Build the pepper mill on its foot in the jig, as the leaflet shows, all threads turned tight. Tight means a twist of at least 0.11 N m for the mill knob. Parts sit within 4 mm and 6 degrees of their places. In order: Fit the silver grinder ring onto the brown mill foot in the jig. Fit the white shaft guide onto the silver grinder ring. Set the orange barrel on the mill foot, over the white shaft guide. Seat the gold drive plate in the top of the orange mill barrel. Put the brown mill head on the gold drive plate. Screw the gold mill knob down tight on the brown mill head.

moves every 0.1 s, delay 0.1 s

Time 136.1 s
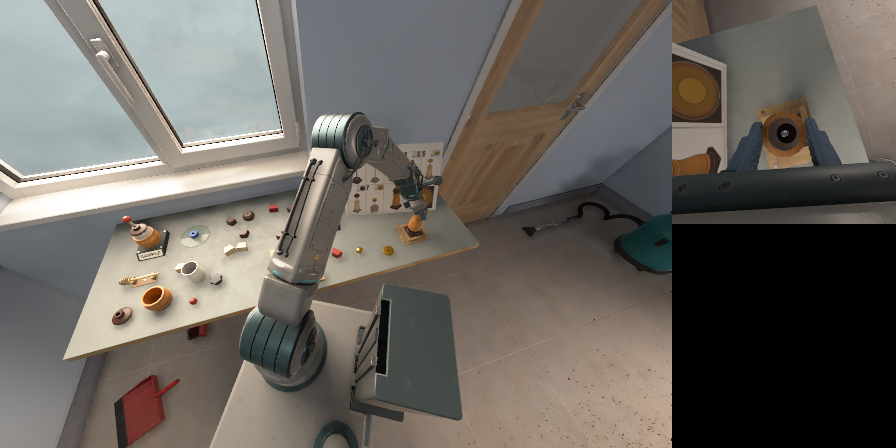C551 R586667397550587505511500401045e504559351 E422552

R500506500
hold
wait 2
R500500500500500501520
R498499500
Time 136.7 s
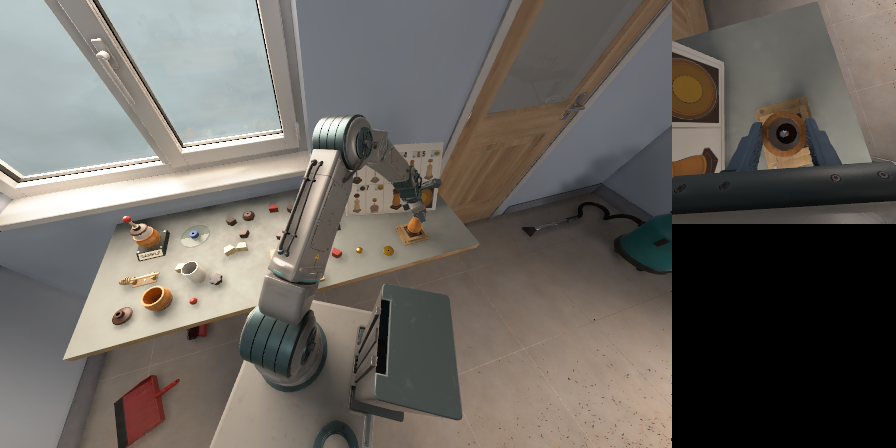C551 R586668397550587505511500401045e505559352 E422552

R488493498
R476490493e477486498
R466502482e470487500
R461520470
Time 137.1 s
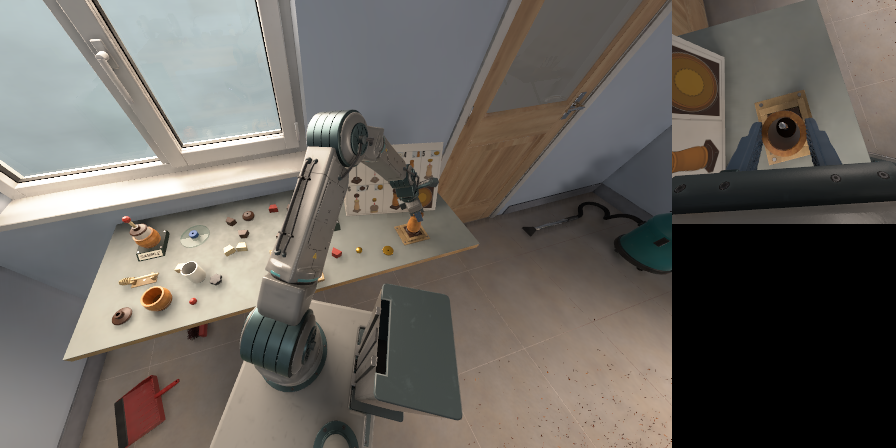C551 R580666395550587506511500401053e497555352 E421552

R462531464
R464535464
R470534468
R476531474
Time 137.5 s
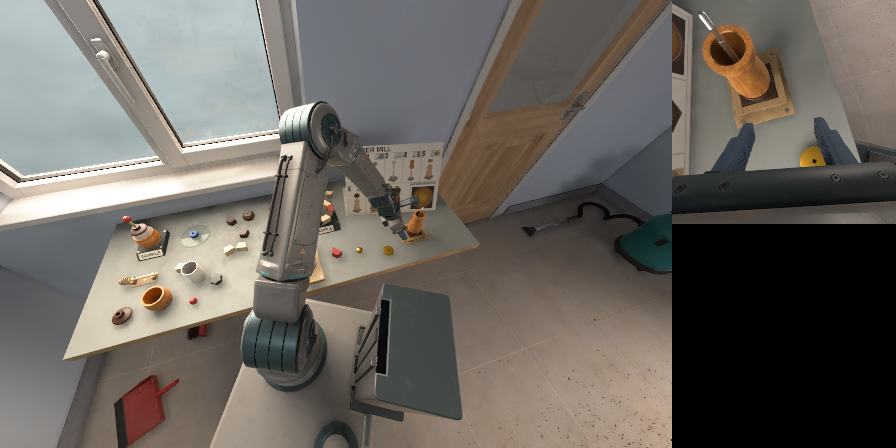C551 R562681379549587506511500401065e486557356 E422552

R484525482
R490518489
R496510495
hold
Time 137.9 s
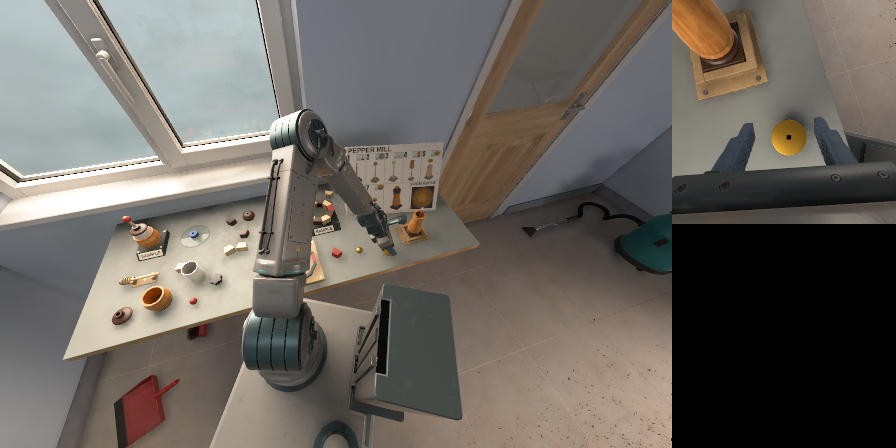C551 R557689373549587506511500401065e482563359 E422552

hold
hold
R499505500
R499509499
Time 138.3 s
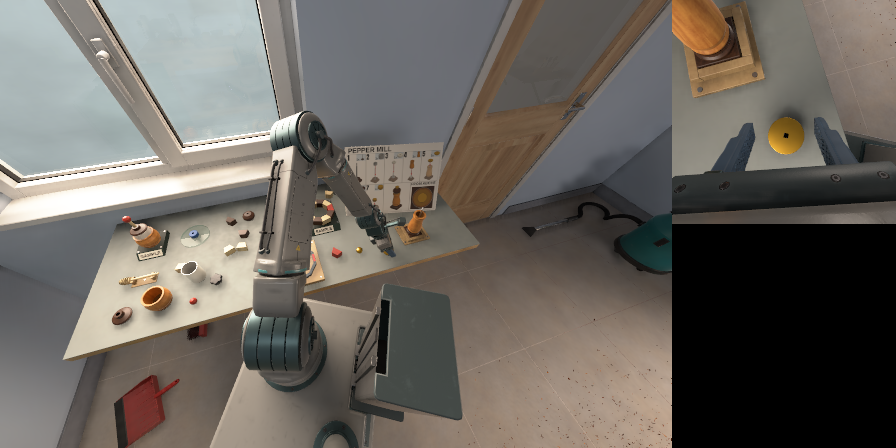C551 R557690373549587506511500401065e482563360 E422552

R499510499
R500508500
R500504500
hold
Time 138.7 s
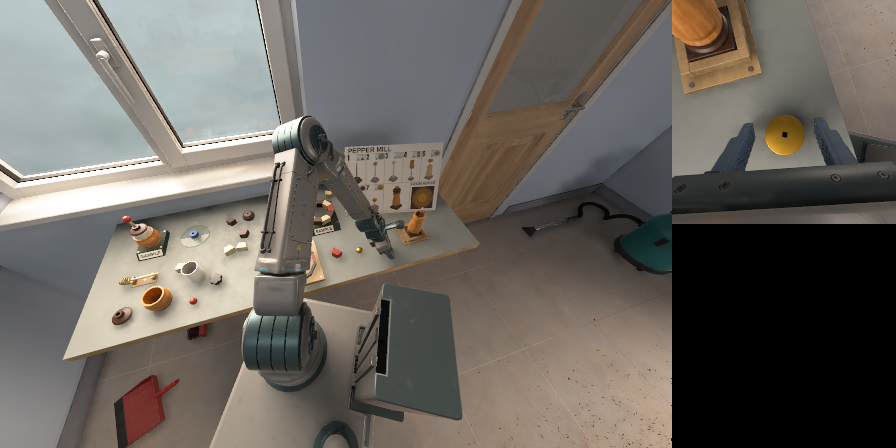C551 R557693373549587506511500401065e482566362 E422552

hold
R500500500500500500460
R500500500500500500460
R500500500500500500460
R500500500500500500460
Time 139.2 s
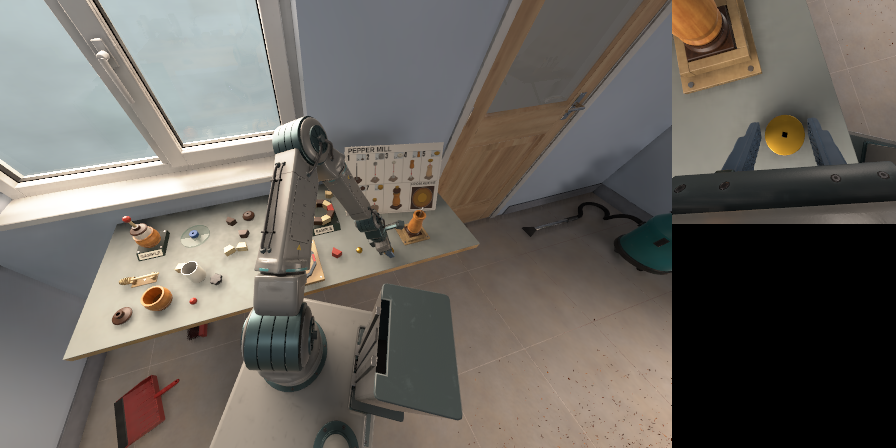C551 R557693373549587505511500401043e482566362 E422552

R500500500500500500490
R500500500500500500490
R500500500500500500490
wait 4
R500487500500499500500
R501472500500497500500
R502456501500496500500
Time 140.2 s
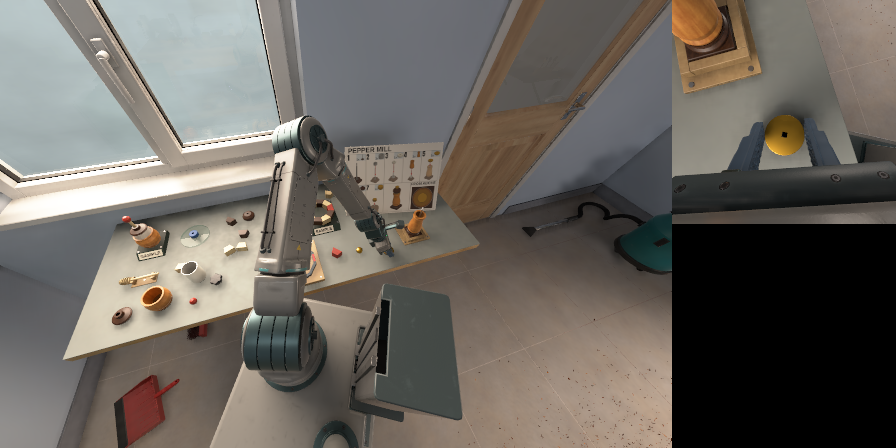C551 R557687373549587506513500401043e482561358 E422552

R504446503500495500500
R510441509500492500500
R517442514500490500500
R526448522500489500500
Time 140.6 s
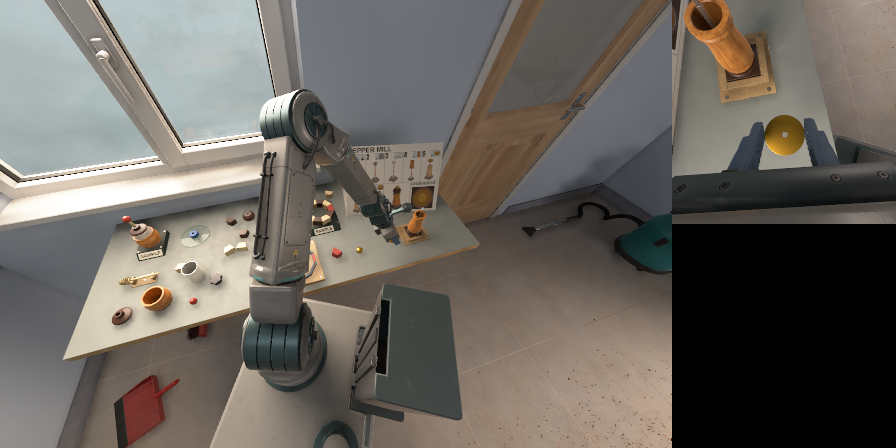C551 R560666376548587511522500402043e486542342 E422552

R534455528500488499500e533482470
R539464532500487499500e538492478
R540472533500486500500e543501483
R538484531501487500500e542508489
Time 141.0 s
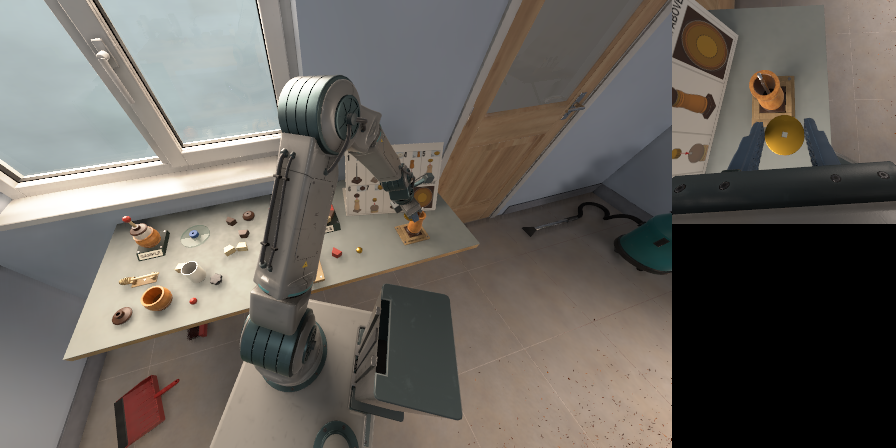C551 R577647390545587520542499409043e503538332 E422552

R532496526501488500500e537513496
R519507517501492500500
R508513508501495500500
R501510503
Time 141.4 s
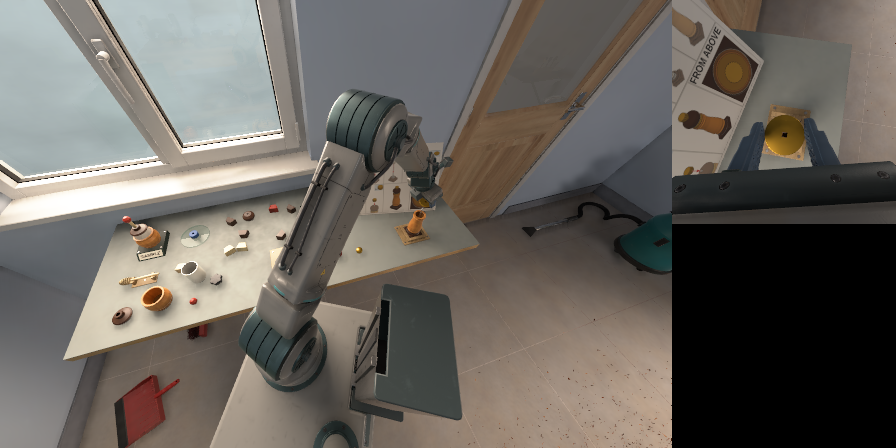C551 R587649397542587526553500415043e514543331 E421552

hold
hold
hold
R499505499
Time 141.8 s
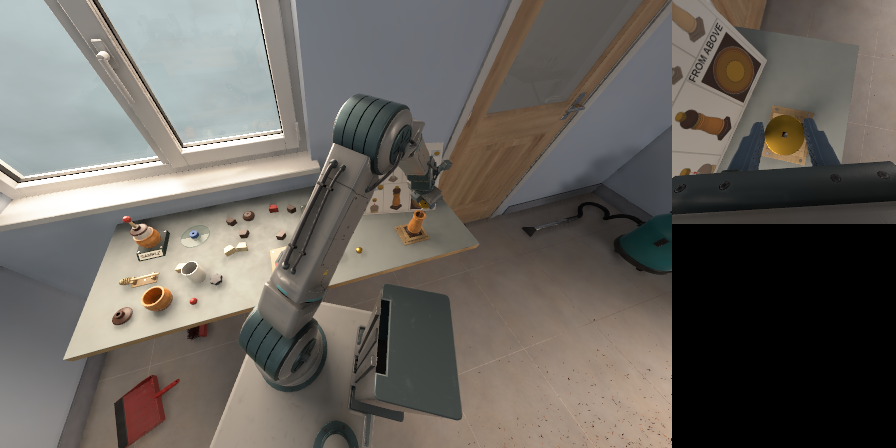C551 R587650398542587527554500416043e514544332 E422552

R498509500499501500500
R499512500
R500513501
R500514500
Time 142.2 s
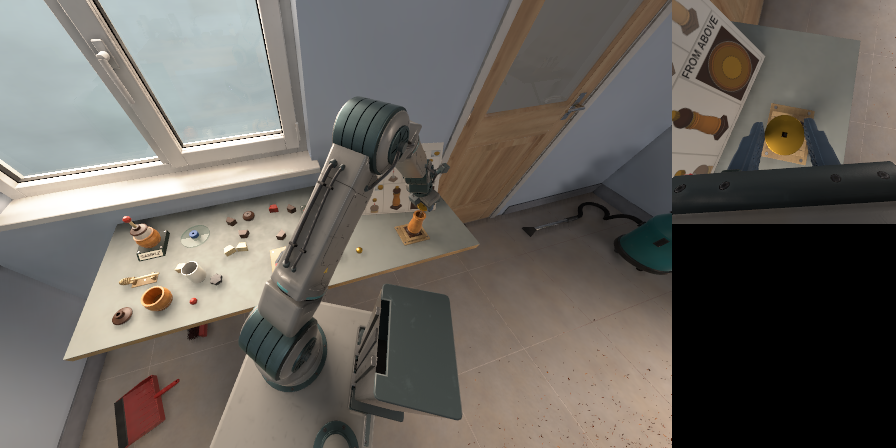C551 R586655398543587526553499415043e515546334 E422552

R500514500
R500514500
R500514500
R499514500
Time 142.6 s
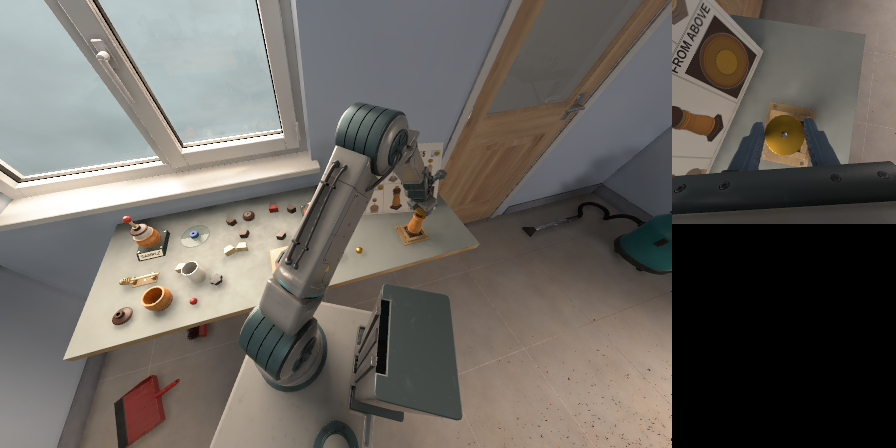C551 R586661398542587526553499415043e516549338 E422552

R499512500
R499508500
hold
hold
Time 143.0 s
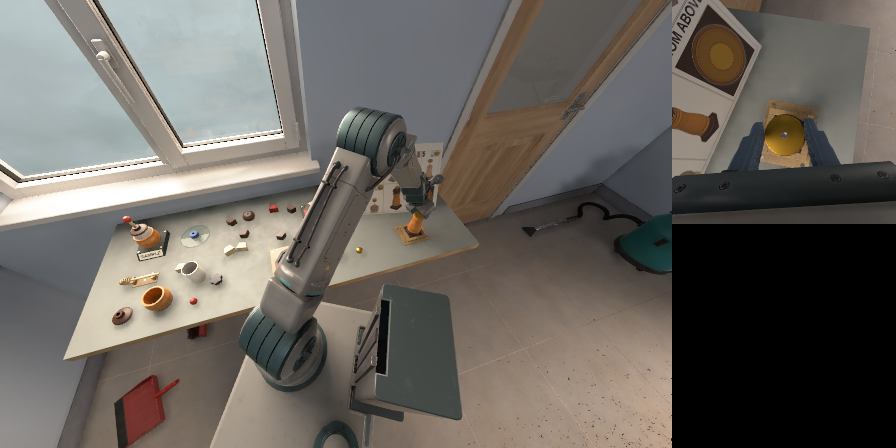C551 R586665398543587526553499415043e516551339 E422552

R500501500500500501519
R498499499
R490493494
R478487491500500500512
